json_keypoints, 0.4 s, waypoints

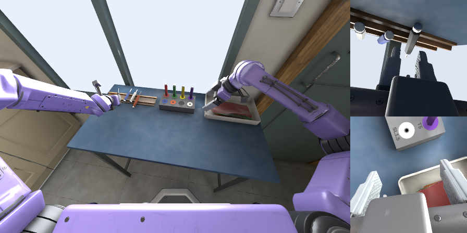R 545 -163 109, 23 44 -87, 94 -32 9, 93. L 620 338 55, 81 12 -57, -16 99 -3, 26. Base. Head 0 52. Camera 125 0 518, 62 0 -79, 0 -100 0
{"right": {"points": [517.3, -215.4, 213.4, 491.9, -145.1, 104.0, 598.2, -181.0, 114.2]}, "left": {"points": [522.4, 323.7, 123.5, 616.0, 360.6, 54.3, 623.6, 315.3, 55.6]}, "base": [0.0, 0.0, 0.000], "head": [0.000, 0.908]}

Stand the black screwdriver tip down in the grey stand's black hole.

{"right": {"points": [517.2, -215.8, 213.4, 491.8, -145.4, 104.0, 598.1, -181.3, 114.2]}, "left": {"points": [524.1, 327.2, 121.5, 618.4, 364.6, 53.3, 625.2, 319.1, 53.3]}, "head": [-0.003, 0.910]}
